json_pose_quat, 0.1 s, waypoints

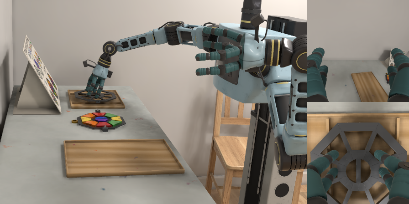R 502 -591 43, 34 0 -94, -1 -100 0, 61, tips 19 -41 131, 19 36 131, -19 49 131, -19 -47 131. L 372 423 427, 89 -46 -7, -41 -85 34, 112, tips 19 66 131, 19 -66 131, -19 -66 131, -19 66 131. Base. Camera 741 1346 585, -26 -92 -28, -97 25 7
{"right": {"position": [0.502, -0.591, 0.043], "rotation": [0.000, 0.985, -0.004, 0.175], "gripper": 0.061, "thumb": [0.019, -0.041, 0.131], "index": [0.019, 0.036, 0.131], "middle": [-0.019, 0.049, 0.131], "ring": [-0.019, -0.047, 0.131]}, "left": {"position": [0.372, 0.423, 0.427], "rotation": [0.272, 0.731, -0.046, 0.624], "gripper": 0.112, "thumb": [0.019, 0.066, 0.131], "index": [0.019, -0.066, 0.131], "middle": [-0.019, -0.066, 0.131], "ring": [-0.019, 0.066, 0.131]}, "base": [0.000, 0.000, 0.000]}

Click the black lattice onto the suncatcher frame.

{"right": {"position": [0.506, -0.486, 0.074], "rotation": [0.000, 0.985, -0.006, 0.174], "gripper": 0.045, "thumb": [0.019, -0.033, 0.130], "index": [0.019, 0.027, 0.130], "middle": [-0.019, 0.029, 0.130], "ring": [-0.019, -0.028, 0.130]}, "left": {"position": [0.371, 0.424, 0.427], "rotation": [0.273, 0.730, -0.046, 0.625]}}
